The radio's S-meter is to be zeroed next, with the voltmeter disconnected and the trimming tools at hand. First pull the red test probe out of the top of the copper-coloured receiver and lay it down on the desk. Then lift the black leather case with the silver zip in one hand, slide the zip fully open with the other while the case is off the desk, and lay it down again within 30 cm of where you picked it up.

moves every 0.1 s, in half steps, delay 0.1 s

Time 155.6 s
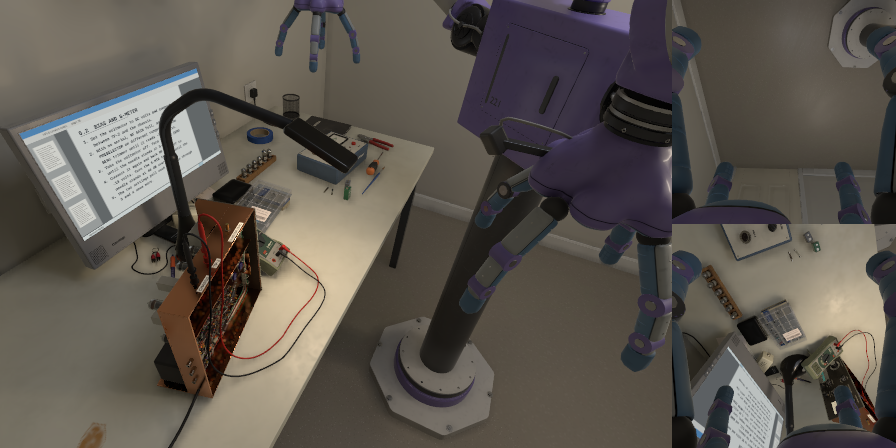C539 R490575528500600500494500400195t500390679i609500679m500609679r391500679 L565575324500600500461500592195t500610679i610500679m500390679r390500679

hold
Li503500499r497500499
Li513500495r487500495
Li523500489r477500489
Li529500483r471500483
Li522500484r478500484
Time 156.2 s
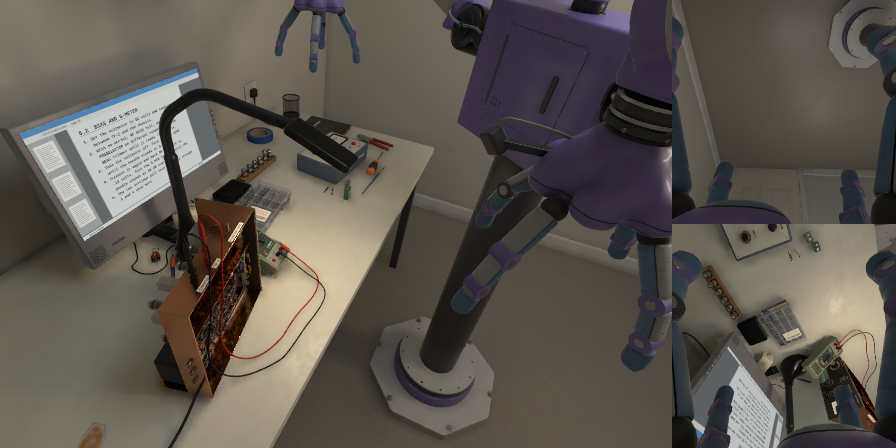C539 R490575528500600500494500400195t500390679i609500679m500609679r391500679 L565575324500600500461500592195t500610679i628500671m500390679r372500671

Li511500491r489500491
Li505500496r495500496
hold
Lt500499500i505500495m500501500r495500495
L495502501503498502500t500488500m500512500
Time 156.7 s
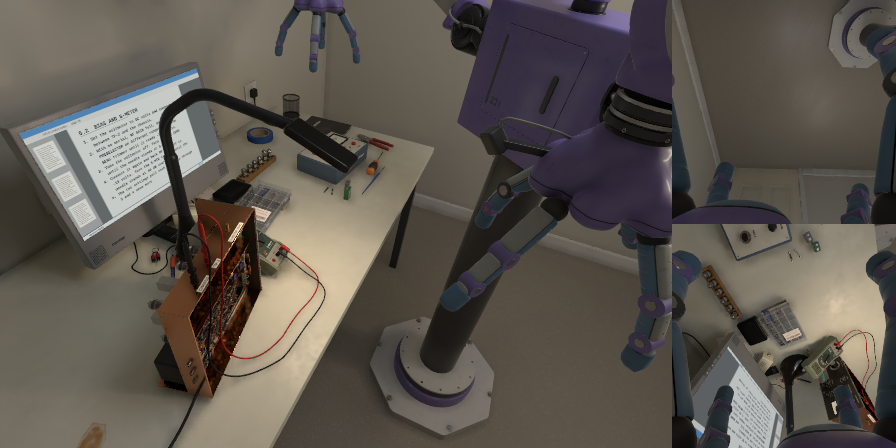C539 R490575528500600500494500400195t500390679i609500679m500609679r391500679 L565575324500600500461500592195t500610679i642500661m500390679r358500661

L486504504509496505500t500488500i503500497m500512500r497500497
L472508509518492508500t500490500m500511500
L456512516531486514500t500494500m500511500
L442516517543480518500t500495500m500511500
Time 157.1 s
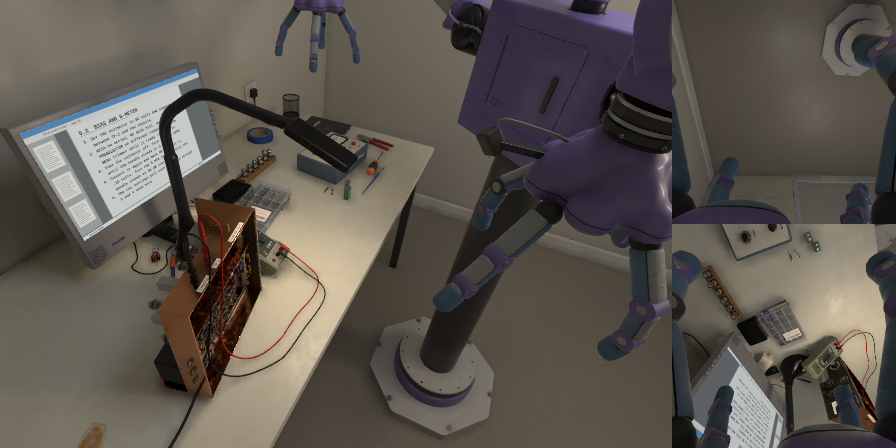C539 R490575528500600500494500400195t500390679i609500679m500609679r391500679 L562576325496600507458492591175t500597679i641500662m500403679r359500662

L432518518548476521500t500495500m500511500
L428520520551474523500t500493500m500511500
L430520521553474524500t500492500m500511500
L436522518554472527500t500492500m500511500
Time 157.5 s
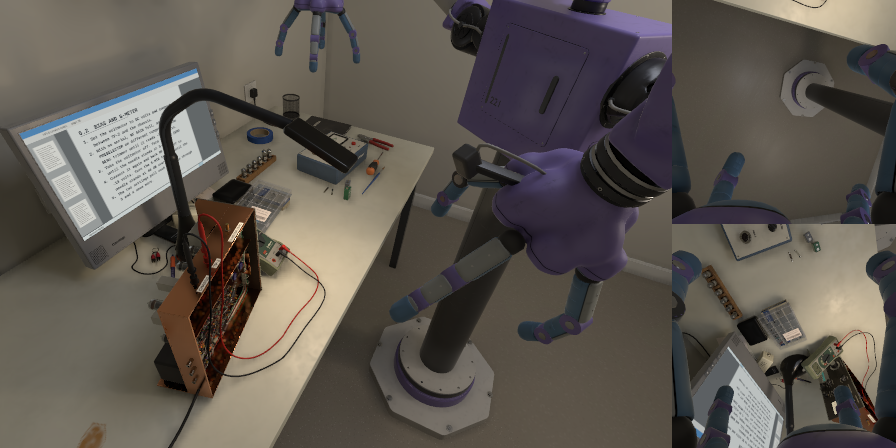C539 R490575528500600500494500400195t500390679i609500679m500609679r391500679 L547579331480591537448458574153t500590679i642500661m500417679r358500661

L439522517552470526500t500492500m500511500
L443520518552470526500t500492500m500512500
L449520516550468525500t500492500m500512500
L455520513550466525500t500492500m500512500
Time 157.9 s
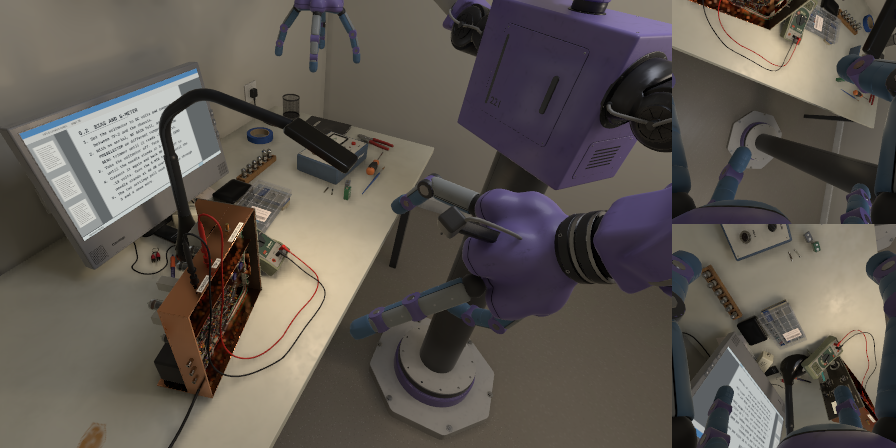C539 R490575528500600500494500400195t500390679i609500679m500609679r391500679 L533583336456566561446426541129t500579679i642500661m500431679r358500661

L461518514550464525500t500492500m500512500
L467518513550462522500t500490500m500512500
L474520513548462521500t500488500m500513500
L480520511545462517500t500488500m500513500
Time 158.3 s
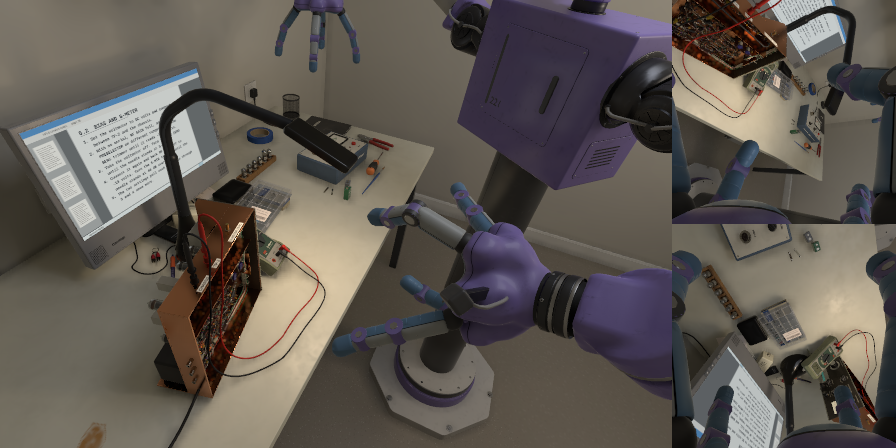C539 R490575528500600500494500400195t500390679i609500679m500609679r391500679 L524586339432533565454411497103t500568679i642500661m500445679r358500661

L484518511543462514500t500487500m500513500
L487518511540462512500t500487500m500513500
L489518510534464509500t500487499m500513499
L491518511532468505500t500487499m500513499
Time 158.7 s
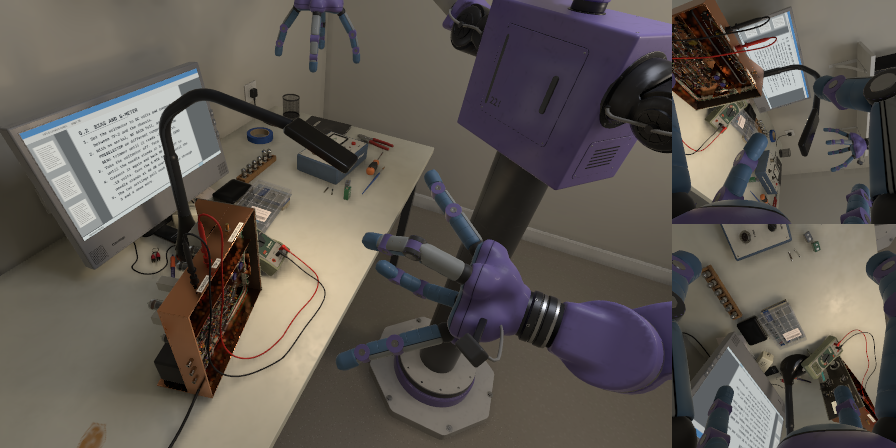C539 R490575528500600500494500400195t500390679i609500679m500609679r391500679 L520589340414507550469414459070t500551679i642500661m500461679r358500661

L491518511528470503500t500487500m500506500
L489518510522472501500t500488500m500505500
L488516509519472499500t500488500
L483514509517474498500t500497498m500507497
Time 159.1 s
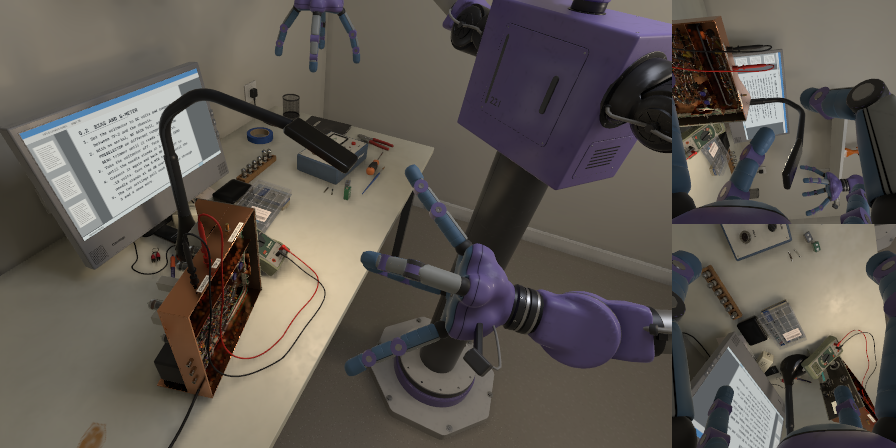C539 R490575528500600500494500400195t500390679i609500679m500609679r391500679 L518592342405496530483425437043t500534679i642500661m500472679r358500661

L483512509514476496500t500489494i501500499m500520490r499500499
L483508506514476496500t500496499i504500496m500506498r496500497
L481508505516478496500t500488496i501500499m500512494r499500499
L480508507520478493500t500506504i503500497m500489506r498500498
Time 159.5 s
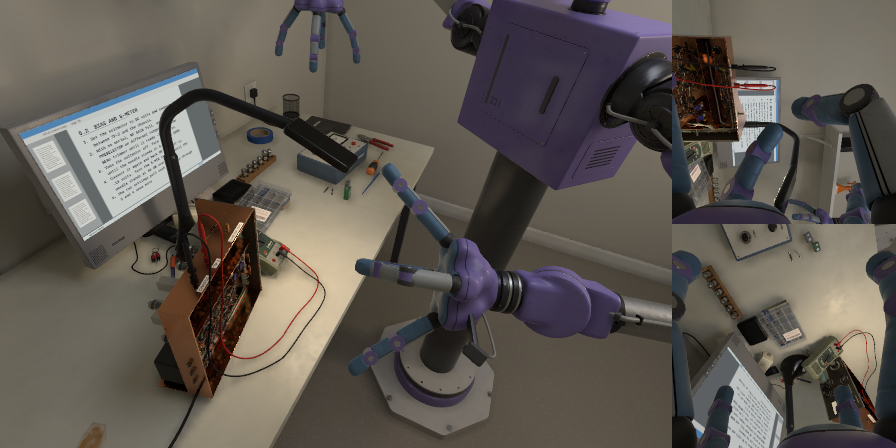C539 R490575528500600500494500400195t500390679i609500679m500609679r391500679 L514595342401496511495433426018t500523675i640500662m500486673r359500662

L477506507521480492500t500503502i505500495m500495503r498500498
L472504509525484489500t500505503i503500497m500488505r496500497
L465504512529488487500
L455506518530492485500t500500501i503500497
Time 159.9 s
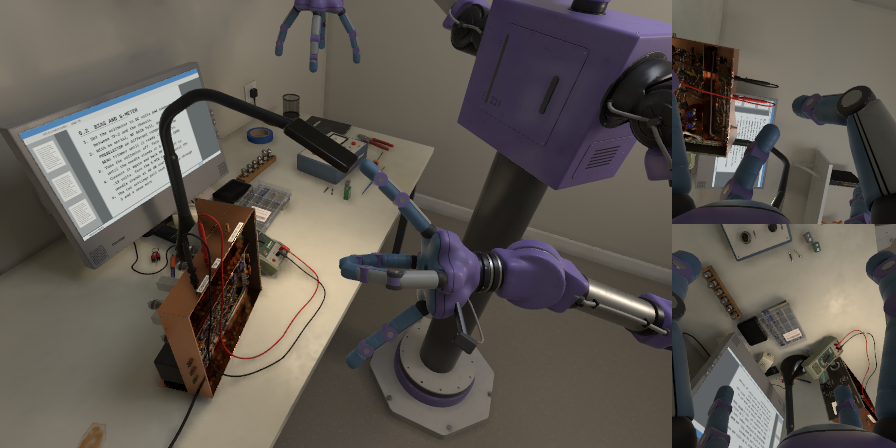C539 R490575528500600500494500400195t500390679i609500679m500609679r391500679 L509596343400501496503446416027t500525678i639500664m500479677r355500658

L443508522532498481500
L429508530534506478500i505500496
L417510539535512476500i506500495r498500498
L405510547534516474500i505500496
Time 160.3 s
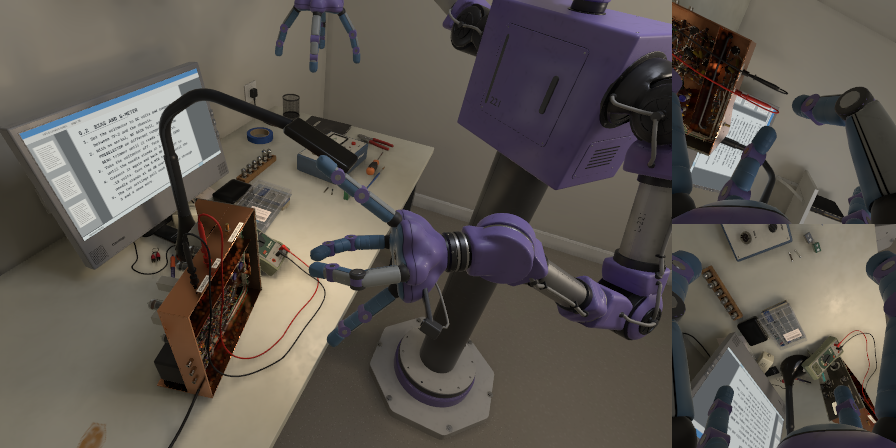C539 R490575528500600500494500400195t500390679i609500679m500609679r391500679 L497598348401515496499467406032t500526679i637500665m500474679r356500659

L401510551532520470500i505500496
L409506549526522471500i505500496
L424506543519518476500i505500496r497500497
L445504530511514481500
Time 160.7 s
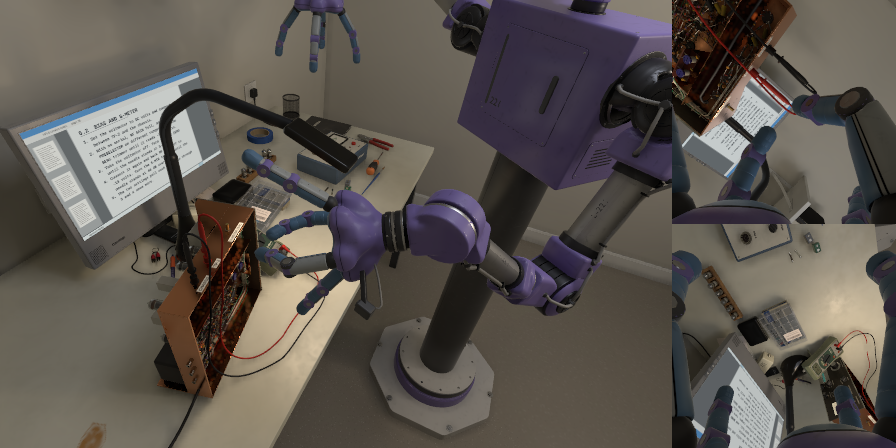C539 R490575528500600501494501400195t500390679i609500679m500609679r391500679 L477601360406532515482491402032t500526679i643500660m500474679r356500660

L466504519508510486500
L483502509
Li502500498
hold
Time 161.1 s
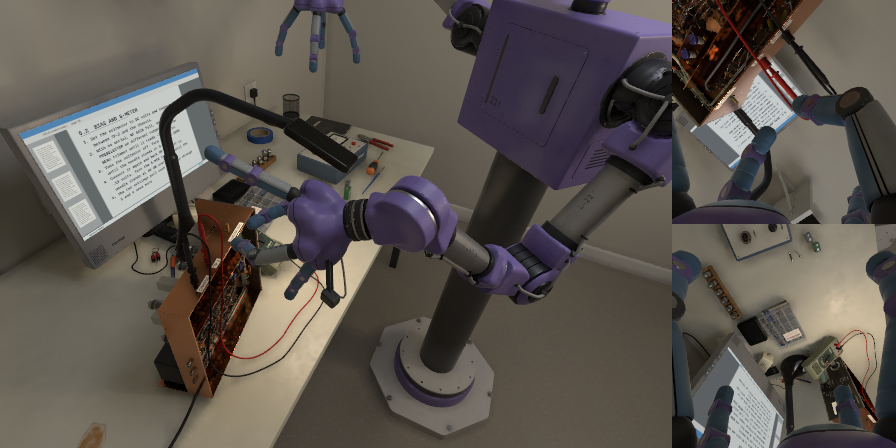C539 R490575528500600500494500400195t500390679i609500679m500609679r391500679 L469602365411540524474500403032t500526679i644500659m500474679r356500660

hold
Li503500497
L500500500
L493502500501500498500
L485508503
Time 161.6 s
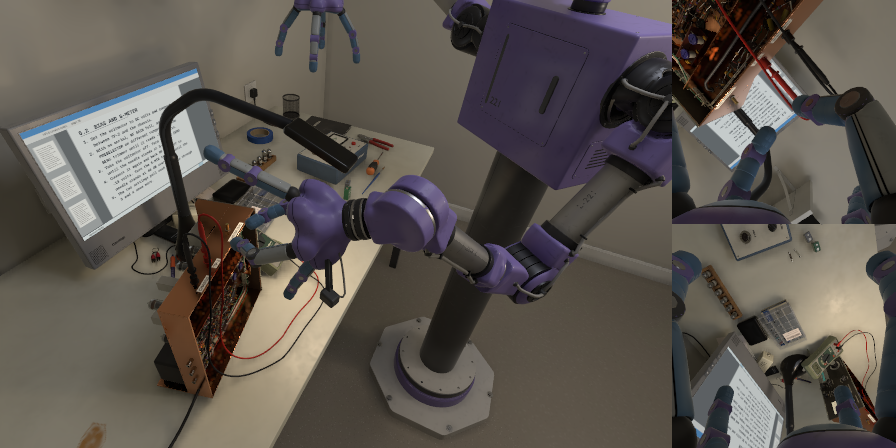C539 R490575528500600500494500400195t500390679i609500679m500609679r391500679 L468602365412540524474500403032t500526679i644500660m500474679r356500660

L469516505
L452524507t500499500i502500498r498500498
L444526509499498502500t500498499m500503499
L447524511t500494497i499500500m500509496r501500500
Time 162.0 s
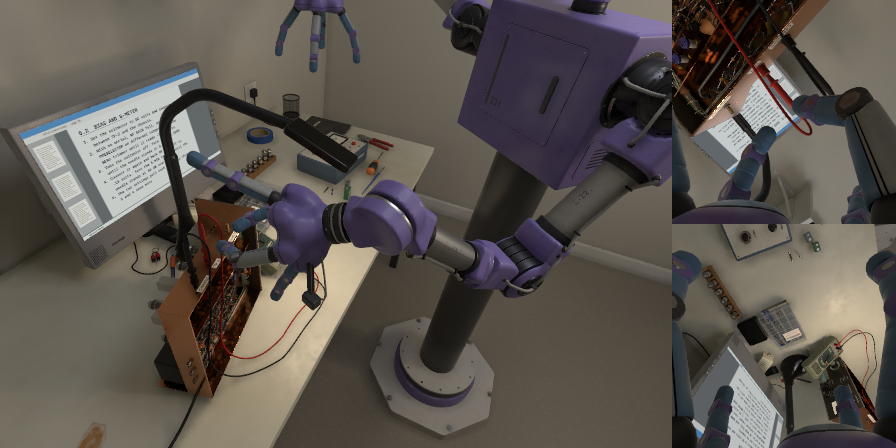C539 R490575528500600500494500400195t500390679i609500679m500609679r391500679 L460606366412541524474501403031t500525679i643500660m500474679r357500660

L456518511t500498499i503500497m500503499r497500497
L463512508t500496498i501500499m500506497r499500499
L474510505t500503502m500496503
L484504504i503500497r497500497
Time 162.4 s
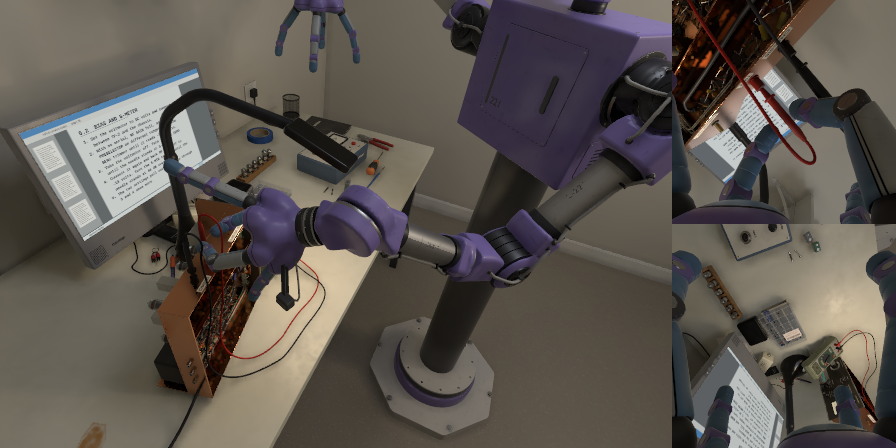C539 R490575528500600500494500400195t500390679i609500679m500609679r391500679 L451610369412540523474500403021t500521677i640500663m500481676r360500663

L492502502t500504502i505500496r495500496
Li508500493r492500493
Lm500499500
Lt500499500i504500497m500502500r496500496
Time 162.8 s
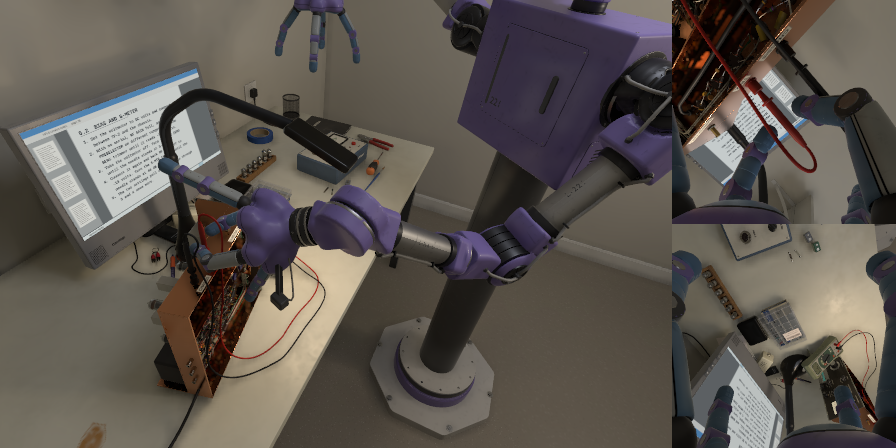C539 R490575528500600500494500400195t500390679i609500679m500609679r391500679 L450610369411540523475500403029t500525679i644500659m500476679r356500660

Lt500495500m500505500r499500499
Lm500505500
Lt500495500m500506500
Lt500495500m500506500
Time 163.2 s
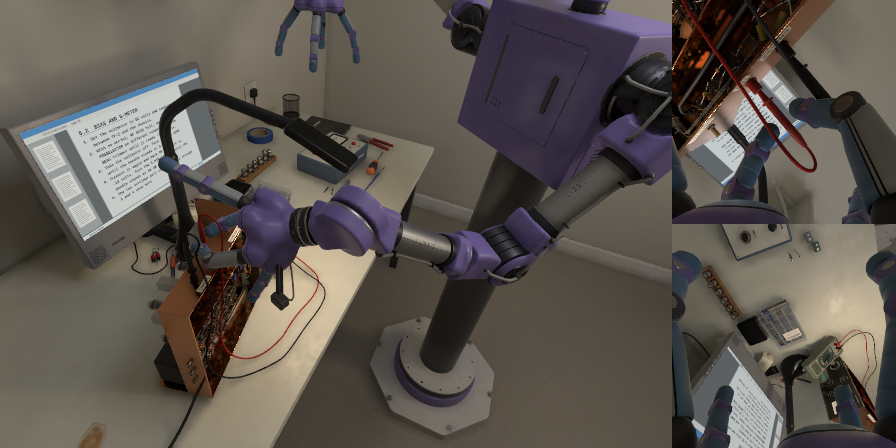C539 R490575528500600500494500400195t500390679i609500679m500609679r391500679 L450610369411540523475500403021t500520679i646500658m500480679r356500659

Lt500495500m500506500
Lt500495500m500506499
Lt500495500m500506499
Lt500495500m500506500
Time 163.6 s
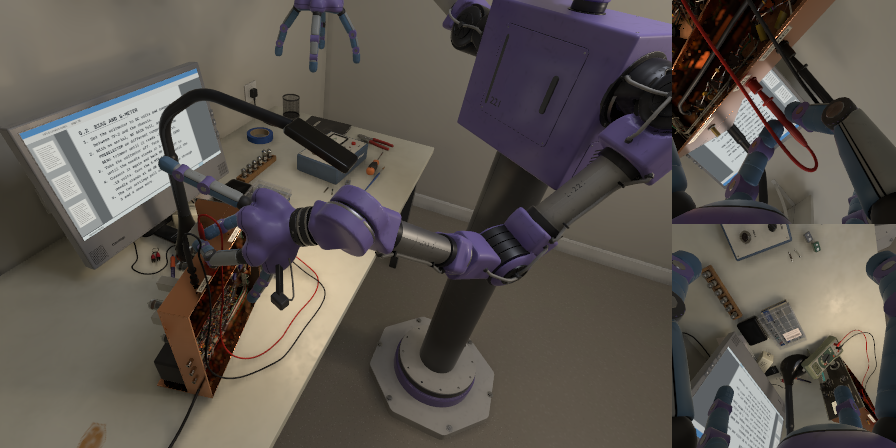C539 R490575528500600500494500400195t500390679i609500679m500609679r391500679 L450610369411540523475500403008t500514679i646500657m500487679r356500659

Lt500499499m500502499
Lt500490494i497500503m500515491r501500500
Lt500482489i492500506m500526483r504500503
Lt500477486m500531478r507500506
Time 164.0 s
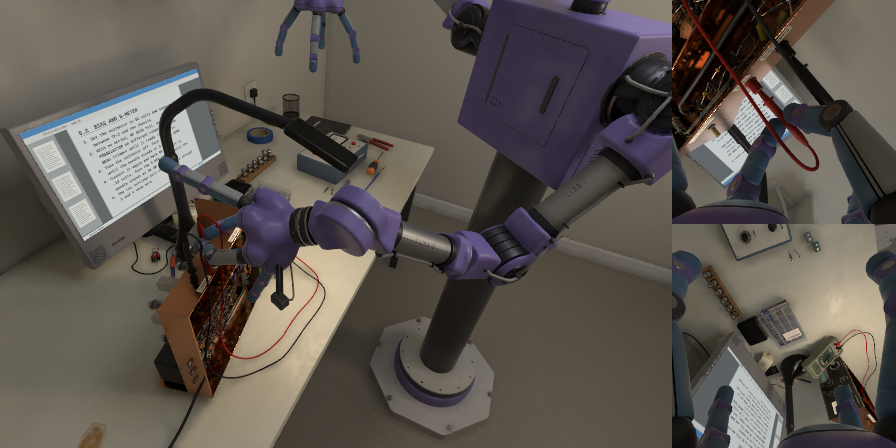C539 R490575528500600500494500400195t500390679i609500679m500609679r391500679 L450610369411540523475500403004t500512679i645500659m500489679r358500661

Li492500506r506500505
Lt500479487i492500506r505500504
Li492500505m500531479r505500503
Li492500505r504500503
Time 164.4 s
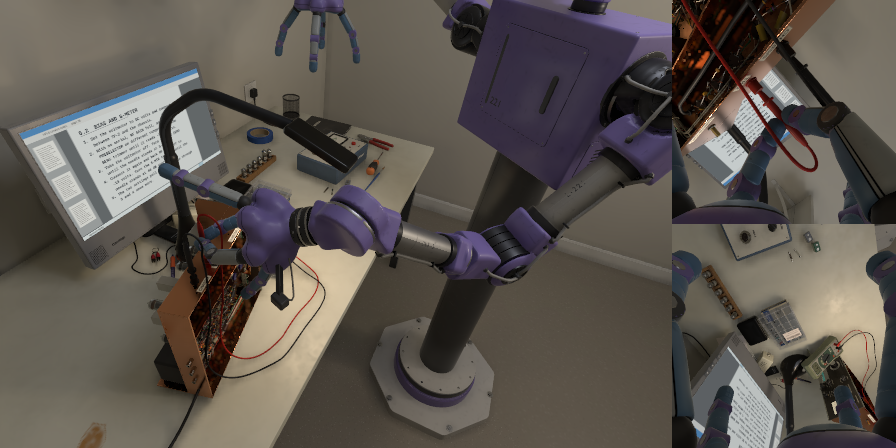C539 R490575528500600500494500400195t500390679i609500679m500609679r391500679 L450610369411540523475500403002t500510679i634500667m500489679r367500668

Li492500505
Li492500505m500531478r499500499
L500498500i491500505
L500496500i491500504
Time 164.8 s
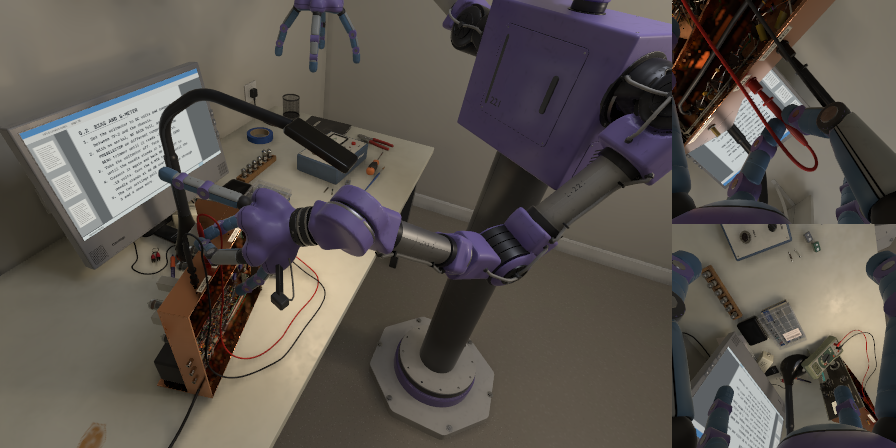C539 R490575528500600500494500400195t500390679i609500679m500609679r391500679 L450610369411540523475500403002t500510679i624500673m500489679r373500672

L500494500
L500494500
L500492500500500500500
L500490500
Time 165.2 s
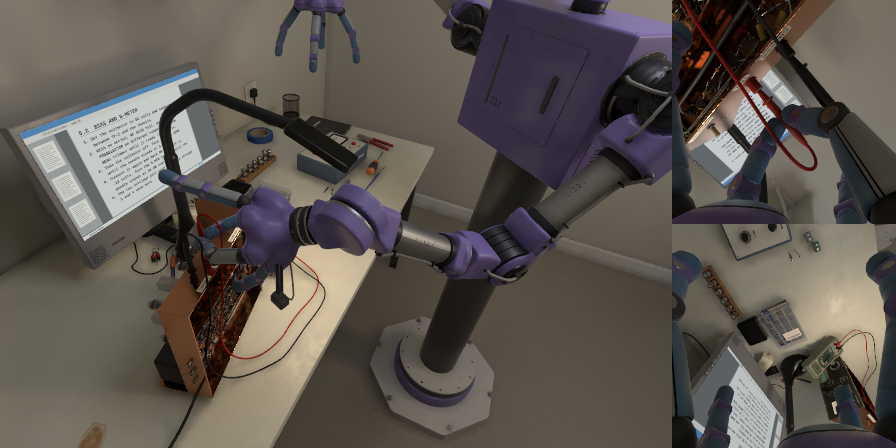C539 R490575528500600500494500400195t500390679i609500679m500609679r391500679 L450610369412541523475500403002t500510679i616500676m501489679r376500674

L500488500
L500488500
L500488500
L501498498i499500501m499524482
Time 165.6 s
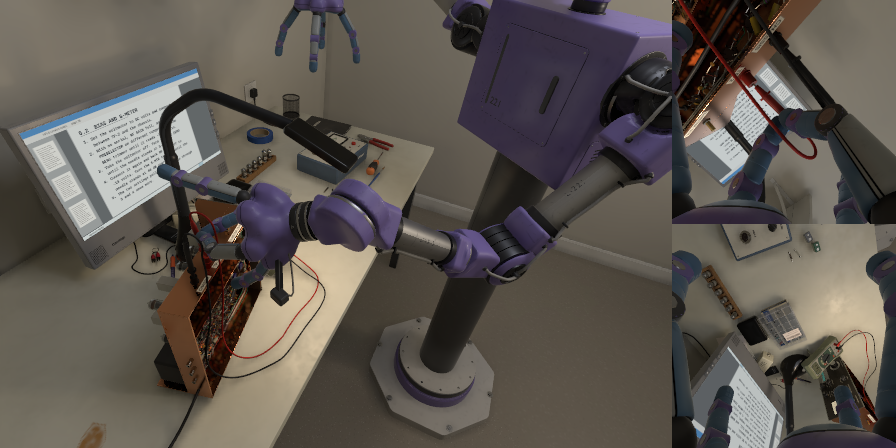C539 R490575528500600500494500400195t500390679i609500679m500609679r391500679 L450607369411540523475500403000t500506676i616500676m501495676r376500674

L500498500t500484489
L500500500
hold
hold
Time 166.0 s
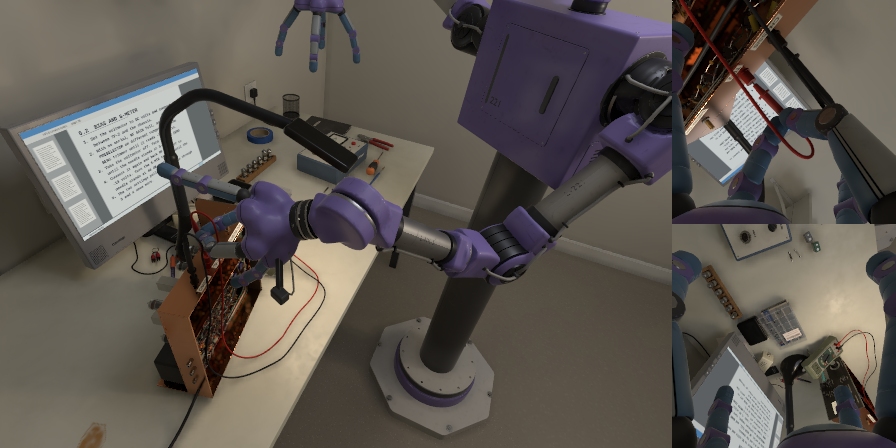C539 R490575528500600500494500400195t500390679i609500679m500609679r391500679 L450607369412540523475500403000t500507677i615500677m501494677r376500674

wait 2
Lt500484489i501500500m499525482r496500498
Lt500493494i509500495m499514489r494500497
Lt500508499i519500489m499494498r489500492
Lt500515502i522500487m499482502r484500488
Lt500518503i520500486m499480504
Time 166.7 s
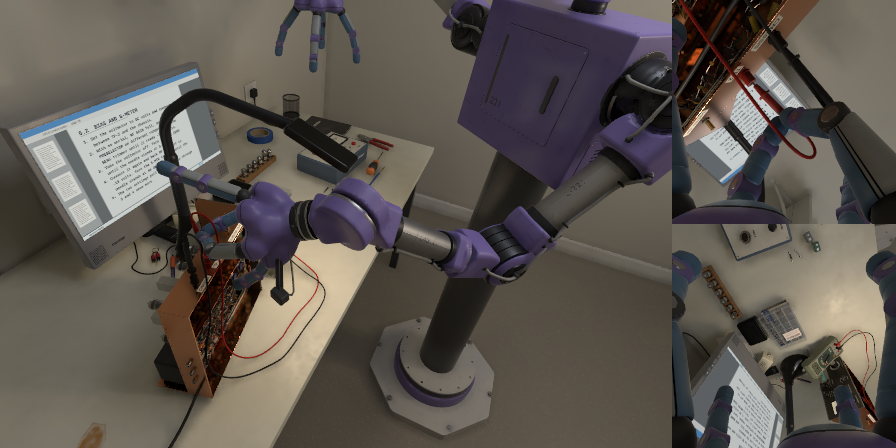C539 R490575528500600500494500400195t500390679i609500679m500609679r391500679 L450607369412541523475500403000t500508675i624500673m501495675r371500671

Li513500490m500485504
Lt500505501i505500495r495500496
Li505500496r495500496
hold
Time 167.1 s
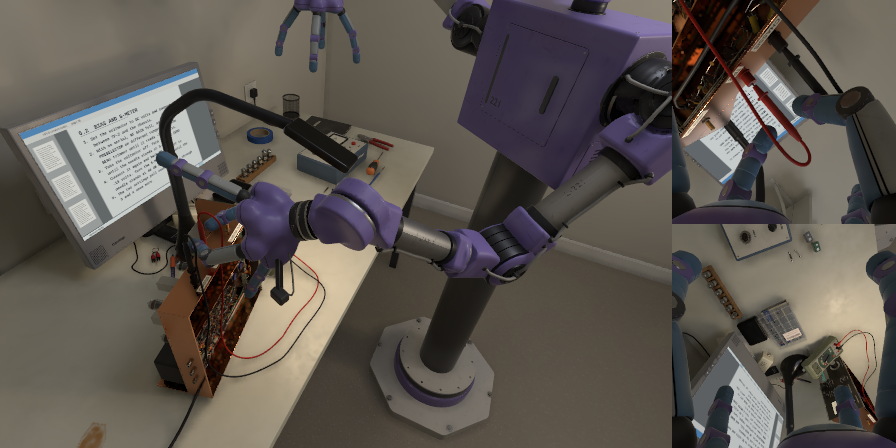C539 R490575528500600500494500400195t500390679i609500679m500609679r391500679 L450607369412541523475500403031t500526679i643500660m500475679r358500661

hold
L499504502
L497508501
L497510501
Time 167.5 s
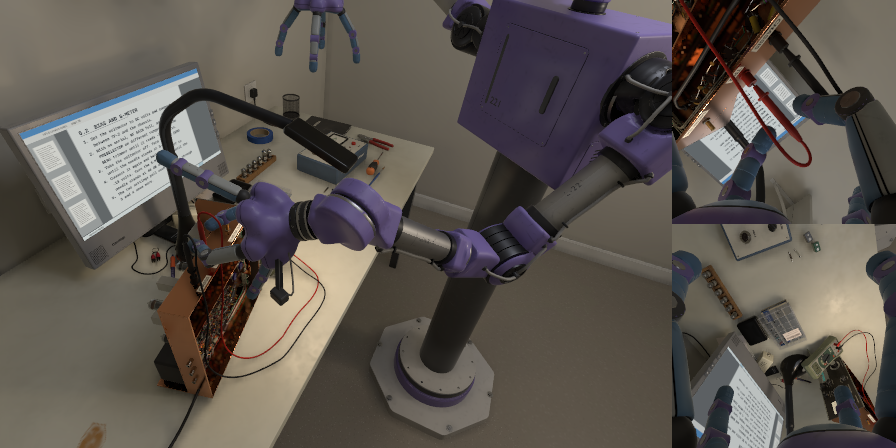C539 R490575528500600500494500400195t500390679i609500679m500609679r391500679 L450608369412541523475500403032t500526679i646500657m500474679r356500659

L497510501
hold
hold
hold
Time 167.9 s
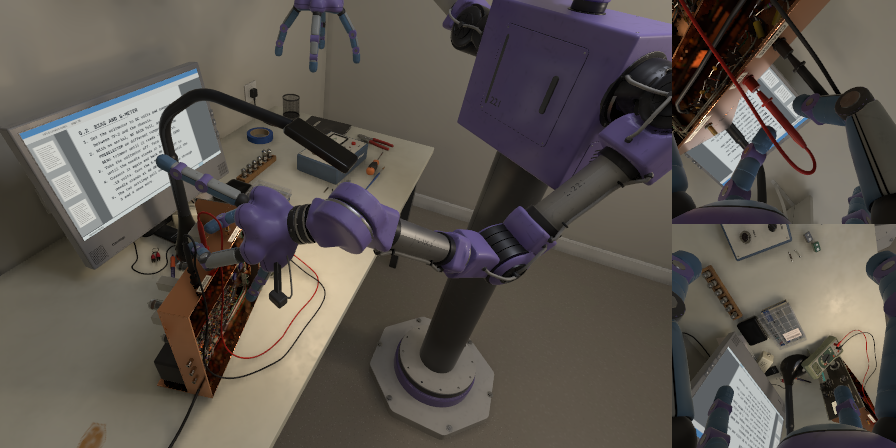C539 R490575528500600500494500400195t500390679i609500679m500609679r391500679 L449609369412541523475500403032t500526679i646500657m500474679r356500659

Lt500494500m500505500
hold
Lt500494500m500506500
Lt500494500m500506500
Lt500494500m500506500
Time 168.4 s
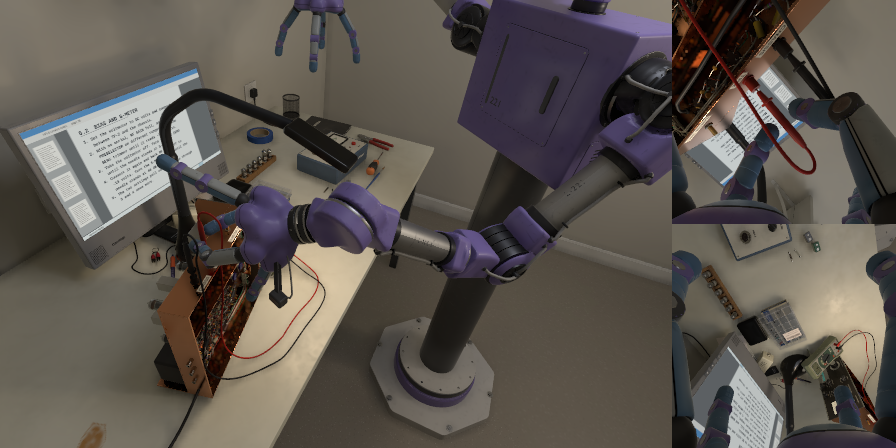C539 R490575528500600500494500400195t500390679i609500679m500609679r391500679 L449609369412541523475500403020t500519679i646500657m500479679r356500659

Lt500494500m500506500
Lt500494499m500506499
Lt500494499m500506499
Lt500499500
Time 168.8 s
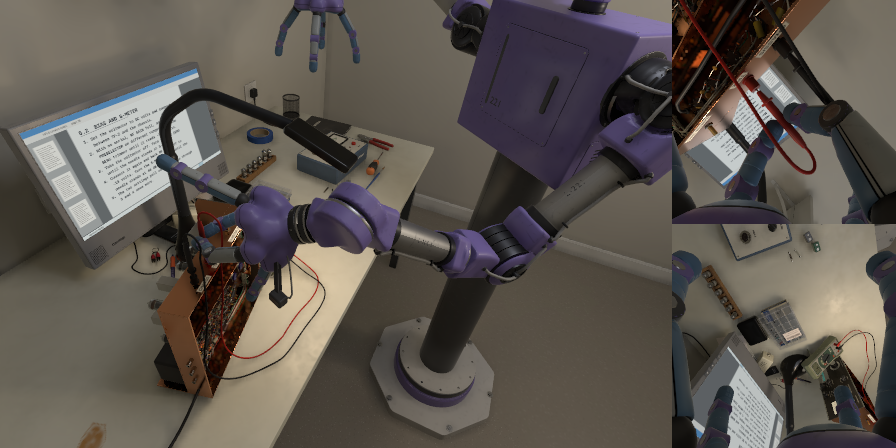C539 R490575528500600500494500400195t500390679i609500679m500609679r391500679 L449609369412541523475500403007t500512679i646500657m500486680r356500659

Lt500494496i498500502m500511494r499500499
Lt500487491i494500505m500520487r503500503
Lt500481488i493500506m500526481r507500506
Lt500482489i492500506m500525483r509500507
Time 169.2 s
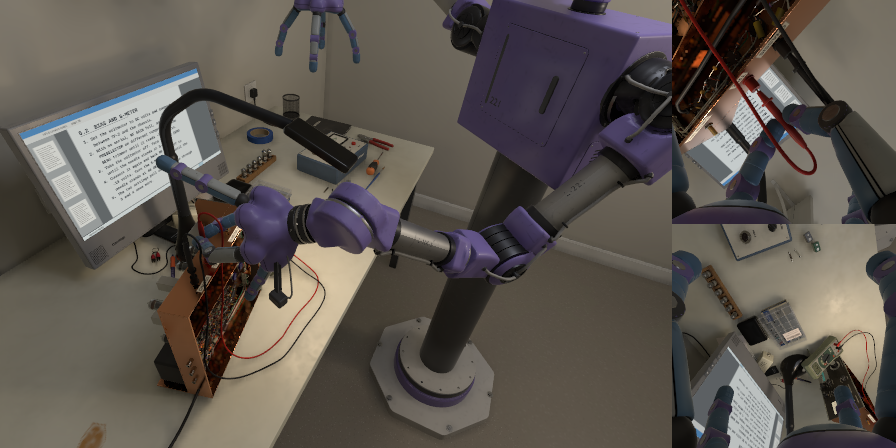C539 R490575528500600500494500400195t500390679i609500679m500609679r391500679 L449609369412541523475500403004t500511678i642500661m500488679r358500661

Li492500506r509500507
Li492500506r507500505
Li492500505r506500504
Li492500505r503500502
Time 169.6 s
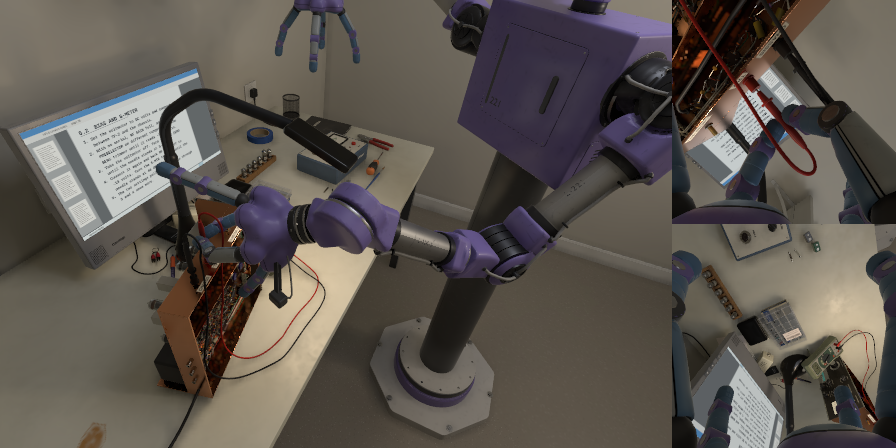C539 R490575528500600500494500400195t500390679i609500679m500609679r391500679 L449609369412541523475500403003t500511678i633500668m500488678r368500669

Li492500505r504500502
L500498500i492500505r504500502
L500496500
Li496500502r505500503
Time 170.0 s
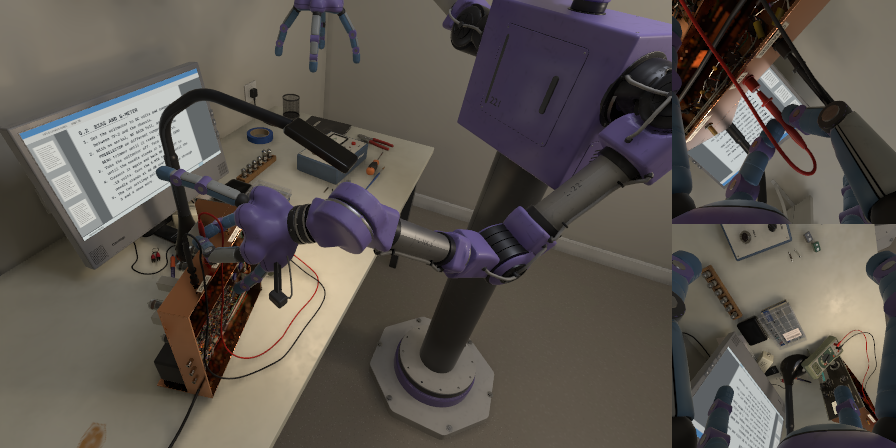C539 R490575528500600500494500400195t500390679i609500679m500609679r391500679 L449609369412541523475500403003t500511678i623500674m500488678r374500672

L500494500r506500503
L500492500
L500490500i498500501m499525483
L500488500r503500501
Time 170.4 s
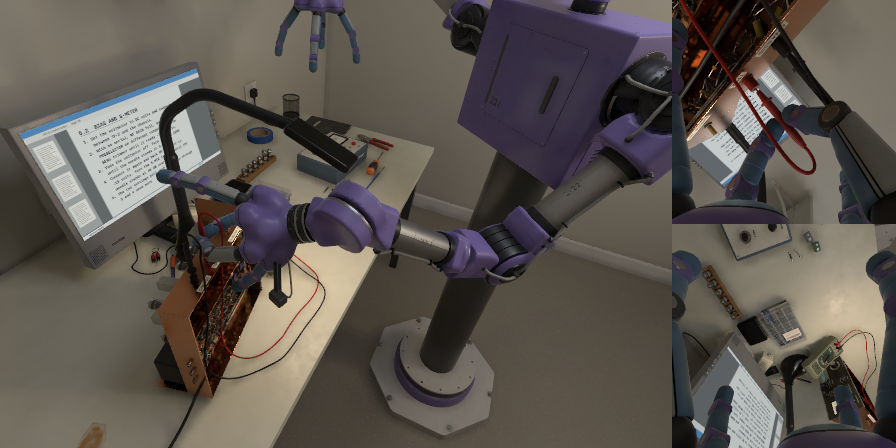C539 R490575528500600500494500400195t500390679i609500679m500609679r391500679 L449608369412541523475500403003t500511678i620500676m501488678r380500675

L500492500
L500496500r503500501
L500494500
hold
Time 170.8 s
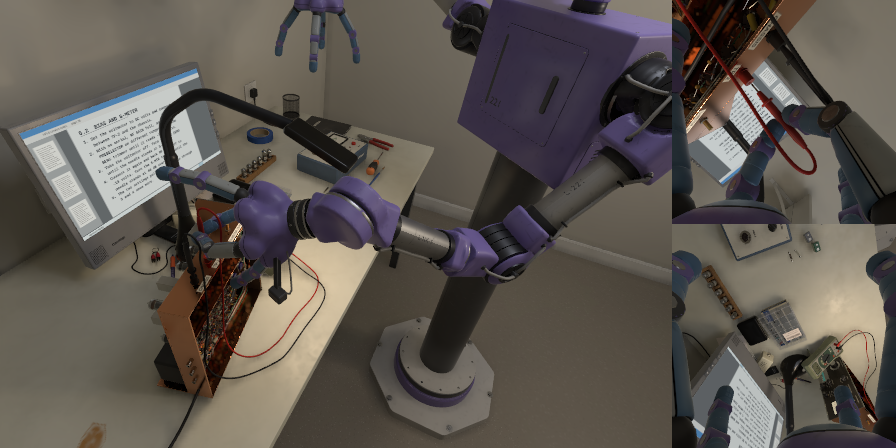C539 R490575528500600500494500400195t500390679i609500679m500609679r391500679 L449607369412541523475500403003t500511678i619500676m500488678r383500677

hold
hold
L502496501
L500492500
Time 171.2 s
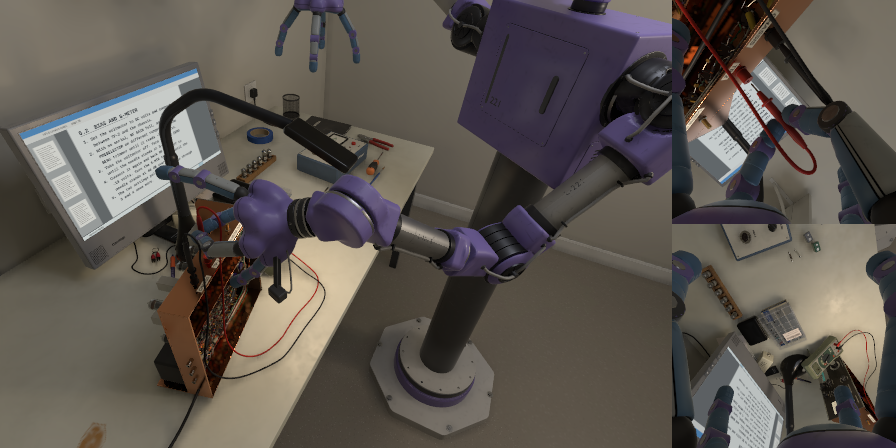C539 R490575528500600500494500400195t500390679i609500679m500609679r391500679 L449606369412541523475500403003t500511678i619500676m500488678r384500677

L500486500
L503482499
L510480499
L519480495499500497500
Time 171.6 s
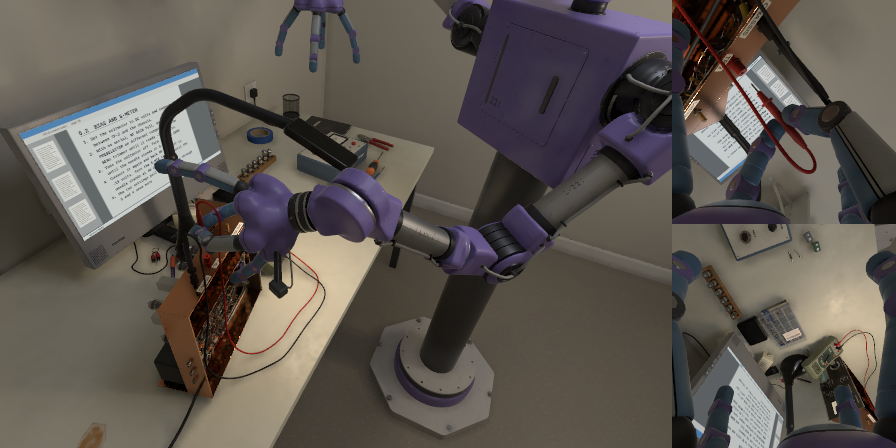C539 R490575528500600500494500400195t500390679i609500679m500609679r391500679 L450603369412540523475500403003t500511678i619500676m500488678r384500677

L538484490498500492500
L553490485498500487500
L558498483498498483500
L553508480501494482500
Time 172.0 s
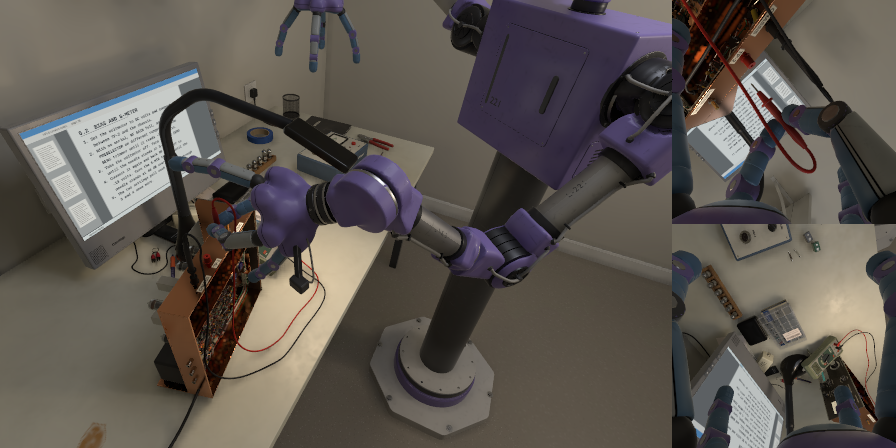C539 R490575528500600500494500400195t500390679i609500679m500609679r391500679 L459600367414546522476500403003t500511678i618500676m500488678r384500677

L536520482508488479500
L521532480513482478500
L509540480516478477500
L505544480516476477500
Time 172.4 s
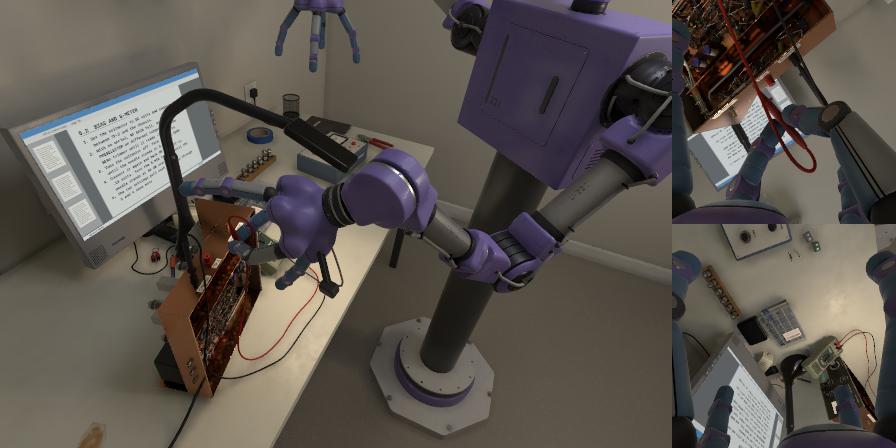C539 R490575528500600500494500400195t500390679i609500679m500609679r391500679 L466605362420557517487510401003t500511678i618500676m500488678r384500677

L503542479518474478500
L502542480518474478500
L503542479518474478500
L503542479515474479500
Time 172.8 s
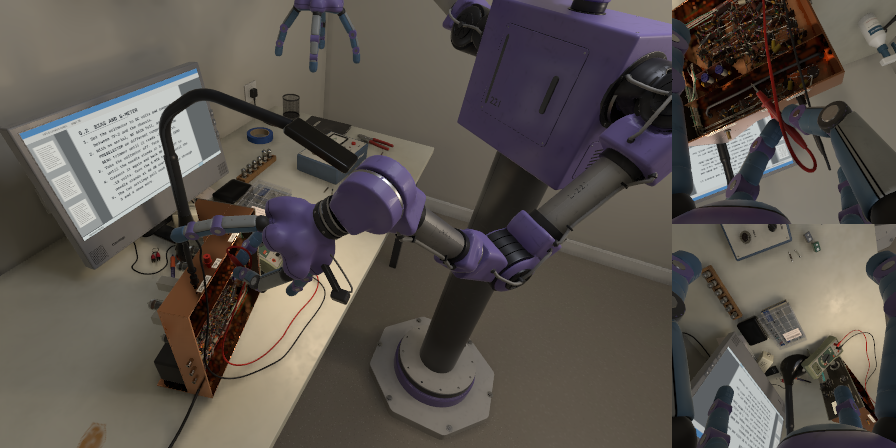C539 R490575528500600500494500400195t500390679i609500679m500609679r391500679 L467615358428568511508523403003t500511678i618500676m500488678r384500677

L503542479515474479500
L502542480518476478500
L503542479518476478500
L503542479518474478500
